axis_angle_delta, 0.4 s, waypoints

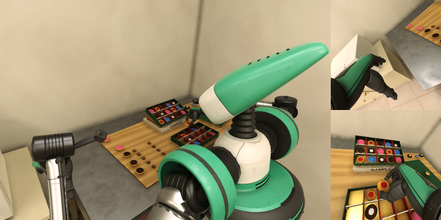R 521 -305 98, 17 34 -93, 89 -45 0, 23, tips 14 21 124, 15 72 125, 7 45 63, -10 43 56, -22 42 51. L 334 428 247, 0 0 -100, -100 0 0, 96, tips 15 12 123, 21 -106 124, 4 -106 125, -13 -107 122, -28 -104 102. Base. Camera -135 485 689, 66 -60 -45, -65 -76 6

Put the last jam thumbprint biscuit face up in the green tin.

right position: -4.7 -6.4 -2.9; rotation: 0.62 -0.78 0.07 0.3; gripper: 0.7; thumb: 0.0 0.4 -0.1; index: 0.1 -0.4 -0.1; middle: 0.0 -0.1 0.4; ring: 0.0 -0.1 0.4; little: 0.1 -0.1 0.2
left position: 0.0 0.0 0.0; rotation: 0.84 -0.04 0.53 0.1
base: 0.0 0.0 0.0
